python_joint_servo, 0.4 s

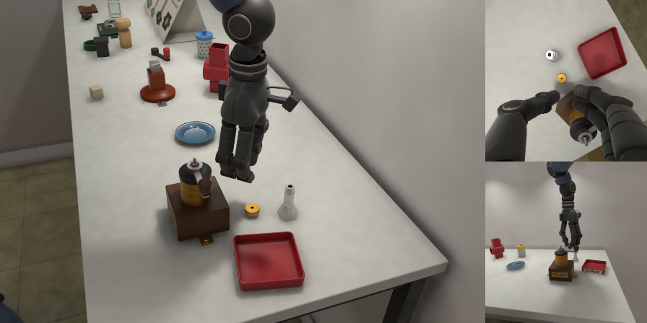R joints -37 134 29 95 -69 32 -89, 762 -526 133, 1 1 -100, -82 -57 -1, 23, tips 0 -22 175, 15 23 177, -15 23 177. Torso joints 494. Base. Camera 408 -1071 618, 43 68 -59, 85 -53 2
arm.servo_j([-0.638, 2.337, 0.511, 1.659, -1.213, 0.555, -1.548])
arm.gripper.move(0.023)
arm.move_thumb(0.000, -0.022, 0.175)
arm.move_index(0.015, 0.023, 0.177)
arm.move_middle(-0.015, 0.023, 0.177)
torso.move(0.494)
base.move(0.000, 0.000, 0.000)

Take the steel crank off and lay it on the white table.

arm.servo_j([-0.479, 2.312, 0.440, 1.738, -1.275, 0.594, -1.023])
arm.gripper.move(0.032)
arm.move_thumb(0.000, -0.028, 0.177)
arm.move_index(0.015, 0.027, 0.178)
arm.move_middle(-0.015, 0.026, 0.178)
